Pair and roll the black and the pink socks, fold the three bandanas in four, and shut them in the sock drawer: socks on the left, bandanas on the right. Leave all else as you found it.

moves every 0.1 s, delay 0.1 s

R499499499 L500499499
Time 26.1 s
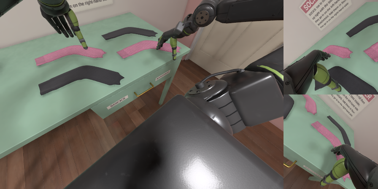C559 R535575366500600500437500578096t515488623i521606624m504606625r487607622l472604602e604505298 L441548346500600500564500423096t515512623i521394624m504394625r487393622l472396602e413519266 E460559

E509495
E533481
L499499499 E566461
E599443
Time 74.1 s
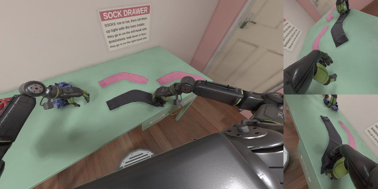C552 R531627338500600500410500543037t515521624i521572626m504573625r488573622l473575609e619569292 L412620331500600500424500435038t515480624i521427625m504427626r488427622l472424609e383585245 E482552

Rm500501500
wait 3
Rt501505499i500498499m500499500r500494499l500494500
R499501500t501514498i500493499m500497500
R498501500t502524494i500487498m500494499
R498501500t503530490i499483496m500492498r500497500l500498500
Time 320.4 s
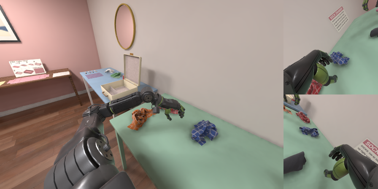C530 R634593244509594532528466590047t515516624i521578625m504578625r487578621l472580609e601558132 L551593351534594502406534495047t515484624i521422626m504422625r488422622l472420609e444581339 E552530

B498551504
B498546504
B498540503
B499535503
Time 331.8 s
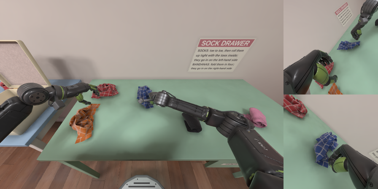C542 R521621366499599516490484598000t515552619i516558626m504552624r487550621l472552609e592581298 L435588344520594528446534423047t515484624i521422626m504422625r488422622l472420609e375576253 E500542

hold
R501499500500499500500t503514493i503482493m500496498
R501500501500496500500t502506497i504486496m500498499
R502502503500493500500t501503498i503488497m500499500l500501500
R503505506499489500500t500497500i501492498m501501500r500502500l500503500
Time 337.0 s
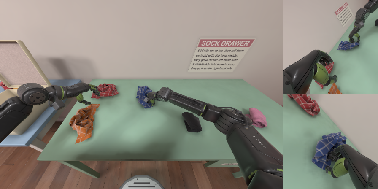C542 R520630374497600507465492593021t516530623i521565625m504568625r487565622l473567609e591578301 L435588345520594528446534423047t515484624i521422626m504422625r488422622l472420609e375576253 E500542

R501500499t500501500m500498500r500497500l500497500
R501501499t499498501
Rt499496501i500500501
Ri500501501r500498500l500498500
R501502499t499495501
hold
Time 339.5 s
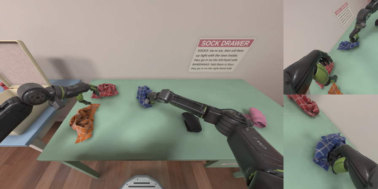C542 R521630375496599511465488593000t515551618i521557624m504557623r487558622l472560609e592580300 L435588345520594528446534423047t515484624i521422626m504422625r488422622l472420609e375576253 E500542

Rt500492506i500500502m500499502r500495500l500494500
Rt500498503i500498501m500496501r500495500l500494500
Rt500501501i500495500m500495500r500495500l500494500
R502504498t500502501i500494500m500495500r500495500
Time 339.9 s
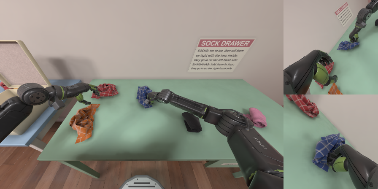C542 R520630375495599512465487593000t515545624i521557626m504555626r487551622l472553610e592580299 L435588345520594528446534423047t515484624i521422626m504422625r488422622l472420609e375576253 E500542

Ri500493499m500494499
Ri500492498m500494499
Rt501503499i499493498m500497499
R502504498500501499500t502516494i498488496m501495497
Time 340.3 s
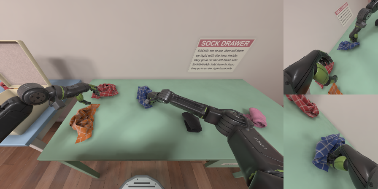C542 R520630375495599512465487593000t514546625i522554627m504552626r487547622l472550609e592580299 L435588345520594528446534423047t515484624i521422626m504422625r488422622l472420609e375576253 E500542

R503501497t504528487i497482492m501492495
R504497496501502500500t505535482i498478490m501490494
R505491495502503501500i499478490
R505486493503503501500l500499500
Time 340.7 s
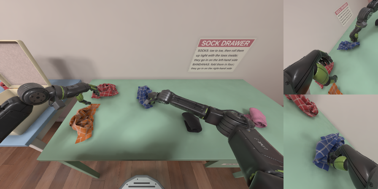C542 R521629374495599513467486593000t513549624i519555627m504552626r487547622l472549609e593580298 L435588345520594528446534423047t515484624i521422626m504422625r488422622l472420609e375576253 E500542

R505485492503502500500
R506485493503502500500
R506485494502502501500
R505487494502501501500t501494501i499496498m500498499r500504500l500503500
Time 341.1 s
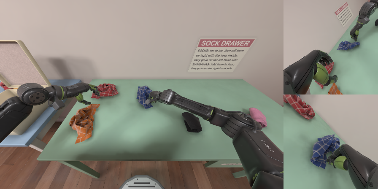C542 R523623371495598518471482594000t514551623i522554627m504552626r487547622l472549609e596580297 L435588344520594528446534423047t515484624i521422626m504422625r488422622l472420609e375576253 E500542

R504491495502501501500t501492501l500504500
R503494496i499496499
Rt502513494i499489497m500495498
Rt502513495i499490497m500496498
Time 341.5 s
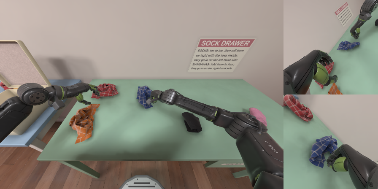C542 R524620370495598520472479594000t514544624i521553626m504551625r487551622l472552609e599579295 L435588344520594528446534423047t515484624i521422626m504422625r488422622l472420609e375576253 E500542

Rt501503499i500496499m500499500
Rt501499500i500498499m501500500
Rm501500500
Rm500500499
hold
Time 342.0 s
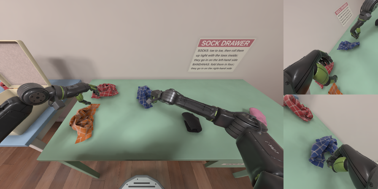C542 R524620370495598520472480594000t514543624i521551626m504551626r487551622l472552609e599579295 L435588344520594528446534423047t515484624i521422626m504422625r488422622l472420609e375576253 E500542

Rt501502499i500501500
Rm500499500
Rt501503498
Rt501504498i501501500
hold
R501498500501500500500
R502496502503498501500t501500500i501506502m500501500r500502500l500502500
R504492505505495503500t500493500i501509501m500507500r500507500l500506500
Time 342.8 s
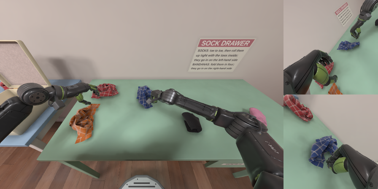C542 R524620370495598520472479594000t513542623i522549625m504551625r487551622l472552609e599579295 L435588344520594528446534423047t515484624i521422626m504422625r488422622l472420609e375576253 E500542

R506488510508492504500t500491500i501510501m500508500r500508500l499508500
R507485512511490505500t500490500i500510499m500509500r500508500l500508500
R507485513512489506500t501492500i499510499m500507500r500507500l500507500
R506486514511489506500t501493500i499510499m500507500r500507500l500507500
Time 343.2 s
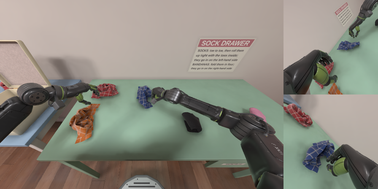C542 R526615374487594530463467587009t514534623i523557627m504558625r487559622l471560609e603578293 L435588344520594528446534423047t515484624i521422626m504422625r488422622l472420609e375576253 E500542

R504489516511489506500t501496500i499506499l501506500
R502492518511489507500t500497501i500504500m500504501r500504500l501505500
R498496520510489508500t500498501m500502500
R496498522510489509500t500498501i500502500m500503500r500503500l500503500
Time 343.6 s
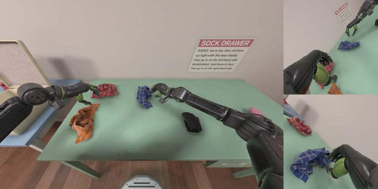C542 R527610382473587542453450573023t515528623i521566626m504565625r487566622l472568609e606576291 L435588345520594528446534423047t515484624i521422626m504422625r488422622l472420609e374576253 E500542

R495500522510490509500
R496500524510491509500t501498500i499502500m500503500r500503500l500503500
R496500524511490509500
R493501522509490507500
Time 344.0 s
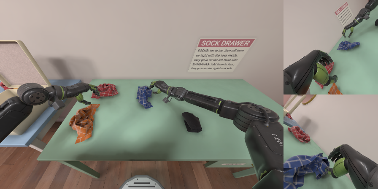C542 R524610393455575548451434557028t515526624i521568626m504568625r487569622l472571609e600567299 L435588344520594528446534423047t515484624i521422626m504422625r488422622l472420609e374576253 E500542

R486506519505494504500
R483508517503498502500
R486508512501499501500
R492504507
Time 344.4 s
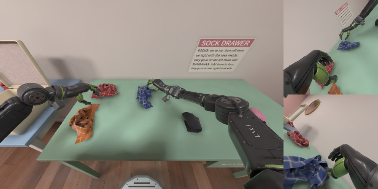C542 R519613402445567550450426545030t515524624i521569626m504569625r487570622l473572609e584567306 L435588344520594528446534423047t515484624i521422626m504422625r488422622l472420609e374576252 E500542

R497501502
hold
hold
hold
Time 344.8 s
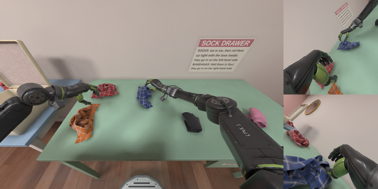C542 R516614404445567550450426545030t515524624i521569626m504569625r487570622l473572609e579569308 L435588344520594528446534423047t515484624i521422626m504422625r488422622l472420609e375576252 E500542

R499500499
R496500500
R493499501500501500500
R491499501r500499500
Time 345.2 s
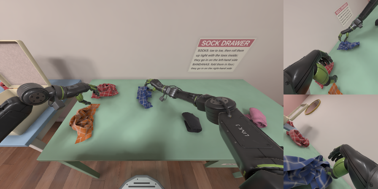C542 R515614405445567550450426545030t515524624i521569626m504569625r487570622l473572609e578569308 L435588344520594528446534423047t515484624i521422626m504422625r488422622l472420609e374576252 E500542

R489500501
R490500500t500501500i500498500r500497500l500497500
R495500499t500506499i500495499m500498500
Rt500504500i500495500m500495500r500495500l500496500
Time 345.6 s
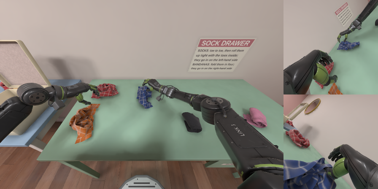C542 R511615406445567550451426545030t515524624i521569626m504569625r487569622l473572609e575570309 L435588344520594528446534423047t515484624i521422626m504422625r488422622l472420609e375576252 E500542

R501500498t500504500l500496500
R502500497t500503500i500498500m500499500r500494500l500494500
R502500497t501514496i500491497m500497498r500495500l500494500
R502500497t500503500i500494500m500495500r500495500l500495500
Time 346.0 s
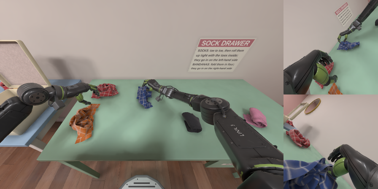C542 R510615405445567550451426545020t515529624i521564626m504565625r487564622l472566610e575571309 L435588344520594528446534423047t515484624i521422626m504422625r488422622l472420609e375576252 E500542

R502501497t499501501m500496500
R503501497t499497502i500499501m500497501r500496500l500496500
Rt500501501i500497500m500496500
R503500498t500504500m500496500
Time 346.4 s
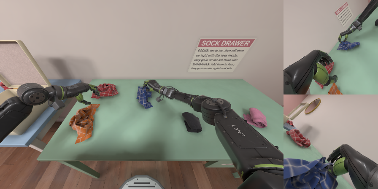C542 R511616405445567550451426545011t515533624i521558626m504561625r487558622l472561610e576571308 L435588344520594528446534423047t515484624i521422626m504422625r488422622l472420609e375576252 E500542

R502500498t500504500i500495500m500495500r500494500l500494500
Rt500505500i500495500m500495500
R501499498t500504500i500495500m500495500r501494500l500494500
Rt500504500i500494499m500495500r501494500l501494500
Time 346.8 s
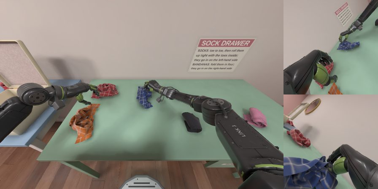C542 R511616404445567550451426545002t515538624i521553626m504555625r487553622l472555610e576571308 L435588344520594528446534423047t515484624i521422626m504422625r488422622l472420609e375576252 E500542

Rt500506500i500494498m500495500
Rt500508499m500494499
Rt500508498m500497499
Rt502522492i499488496m501494497
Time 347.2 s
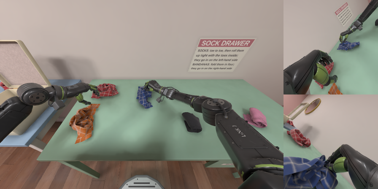C542 R511616404445567550451426545000t515537626i521551626m504552626r488547622l473549610e576571308 L435588344520594528446534423047t515484624i521422626m504422625r488422622l472420609e375576252 E500542

Rt504533485i498481492m501491495
Rt505538480i497478490m501489494
hold
Rt505538480
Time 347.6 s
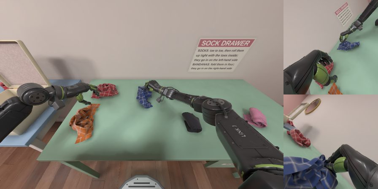C542 R511616404445567550451426545000t515538626i521551626m502551626r488547622l473549610e576571308 L435588344520594528446534423047t515484624i521422626m504422625r488422622l472420609e375576252 E500542

hold
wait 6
R502494498
R503489497
R504482496
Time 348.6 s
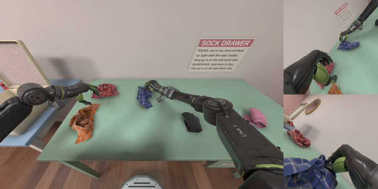C542 R512615404445567550451426545000t515538625i522551626m502551626r488547622l473549610e577571308 L435588344520594528446534423047t515484624i521422626m504422625r488422622l472420609e375576252 E500542

R504478494500501500500
R505474493
R504475491500501500500
R504475491500502500500
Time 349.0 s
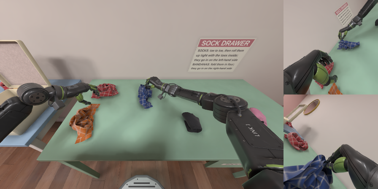C542 R513606402446567551451426546000t515538625i522551626m502551626r488547622l473549610e585566307 L435588344520594528446534423047t515484624i521422626m504422625r488422622l472420609e375576252 E500542

R504476490500502500500
R504475490500502500500
R504475489500502500500
R504475489500502500500
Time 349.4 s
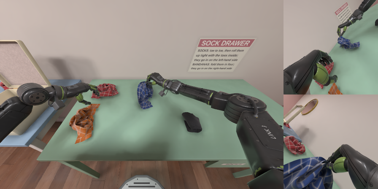C542 R514595398448567553452426548000t515538625i522551626m502551626r488547622l473549610e593563304 L435588344520594528446534423047t515484624i521422626m504422625r488422622l472420609e374576252 E500542

R503477490500502501500
R502482492501502501500
R502488494
R502494496
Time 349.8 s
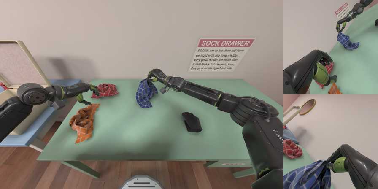C542 R515587395449567555454426549000t515538625i522551626m502551626r488547622l473549610e599564300 L435588344520594528446534423047t515484624i521422626m504422625r488422622l472420609e374576253 E500542

R501497498500500500500
hold
hold
hold
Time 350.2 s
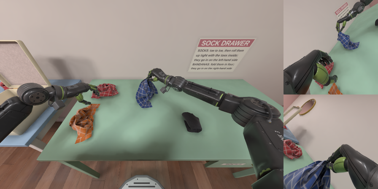C542 R516586394450567555454426549000t515538625i522551626m502551626r488547622l473549610e600564300 L435588344520594528446534423047t515484624i521422626m504422625r488422622l472420609e374576252 E500542

hold
hold
hold
R500493496
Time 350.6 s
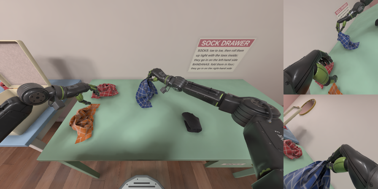C542 R516586394450567555454426549000t515538625i522551626m502551626r488547622l473549610e600564300 L435588344520594528446534423047t515484624i521422626m504422625r488422622l472420609e374576252 E500542

R500486493
R500477489501501501500
R500469486502502502500
R500466484
